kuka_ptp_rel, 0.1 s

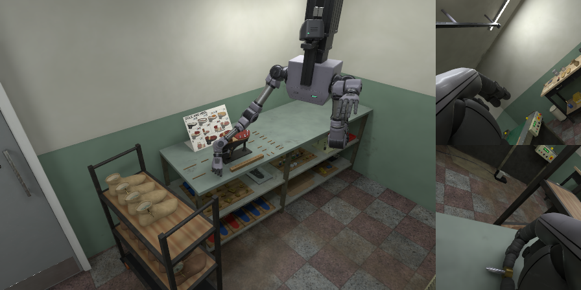R joints 23 19 41 60 -48 -78, 510 -390 -2, 5 -2 -100, 78 62 3, 2, tips 15 33 108, 22 56 110, 5 43 65, -12 41 59, -27 39 53. L joints 44 12 138 1 -105 0, 514 339 673, 63 20 -75, -77 -1 -64, 96, tips 15 12 123, 26 -105 124, 5 -106 125, -16 -106 122, -40 -102 103. Torso joints 658. Base. Camera 1676 587 1232, -65 -54 -54, -63 78 -3

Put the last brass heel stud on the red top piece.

R: GRIP(0.0)
